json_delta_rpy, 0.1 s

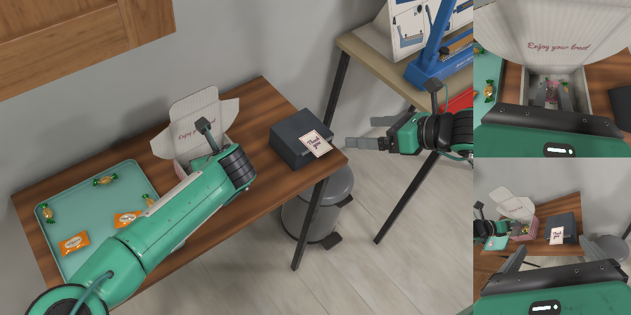R 508 -281 980, 78 34 -53, 22 -93 -28, 110. L 696 3 879, 66 -12 -74, -19 -98 -1, 21. Base. Camera 206 261 1651, 48 -33 -81, -56 -83 0

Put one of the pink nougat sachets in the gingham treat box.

{"left": {"position": {"x": 2.6, "y": -1.9, "z": -11.3}, "rotation": {"roll": 0.1, "pitch": 0.0, "yaw": 0.1}}}
